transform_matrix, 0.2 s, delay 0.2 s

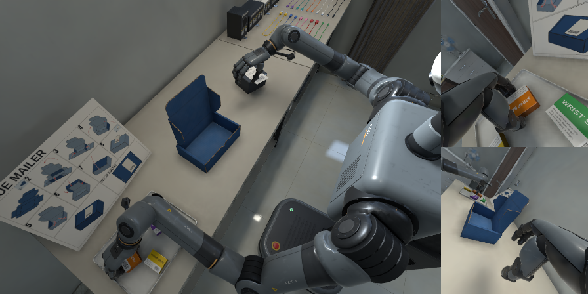R 581 -260 956, 20 31 -93, 53 76 37, 62, tips 17 8 124, 27 86 125, 6 87 125, -16 86 121. L 592 515 820, -1 0 -100, -31 -95 1, 48, tips 17 -15 123, 26 -79 124, 6 -79 125, -15 -79 121. Base. Camera 270 418 1565, 31 -45 -84, -85 -52 -4
right matrix: -0.824 0.529 0.204 0.581 0.567 0.763 0.311 -0.260 0.009 0.372 -0.928 0.956; gripper: 0.062; thumb: 0.017 0.008 0.124; index: 0.027 0.086 0.125; middle: 0.006 0.087 0.125; ring: -0.016 0.086 0.121
left matrix: 0.950 -0.312 -0.011 0.592 -0.312 -0.950 -0.004 0.515 -0.009 0.007 -1.000 0.820; gripper: 0.048; thumb: 0.017 -0.015 0.123; index: 0.026 -0.079 0.124; middle: 0.006 -0.079 0.125; ring: -0.015 -0.079 0.121
base: 0.000 0.000 0.000

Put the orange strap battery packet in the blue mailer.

right gripper: 0.063; thumb: 0.017 0.007 0.124; index: 0.027 0.086 0.124; middle: 0.006 0.086 0.125
left matrix: 0.950 -0.312 -0.011 0.592 -0.312 -0.950 -0.004 0.515 -0.009 0.007 -1.000 0.850; gripper: 0.032; thumb: 0.018 -0.031 0.121; index: 0.025 -0.070 0.124; middle: 0.006 -0.072 0.124; ring: -0.015 -0.076 0.121
